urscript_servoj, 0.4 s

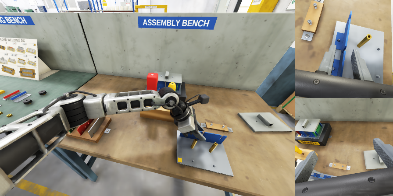R joints 9 71 48 125 -93 94 15, 375 -398 342, 83 15 -54, 17 -98 0, 110. L joints 72 6 -85 88 -90 51 -25, 374 -190 53, -13 -68 -72, -98 18 0, 31. Torso joints 385. Base. Camera 126 4 420, 78 4 -63, 5 -100 0
servoj([0.1641, 1.2350, 0.8403, 2.1817, -1.6264, 1.6353, 0.2678]) # right
rq_move(0) # right
servoj([1.2585, 0.1009, -1.4835, 1.5289, -1.5794, 0.8978, -0.4428]) # left
rq_move(183) # left
set_torso([0.385])
set_base([0.000, 0.000, 0.0000])

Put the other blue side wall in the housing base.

servoj([1.2742, 0.1004, -1.4749, 1.5388, -1.5770, 0.9061, -0.4254]) # left
rq_move(176) # left
set_base([0.000, 0.000, -0.0001])
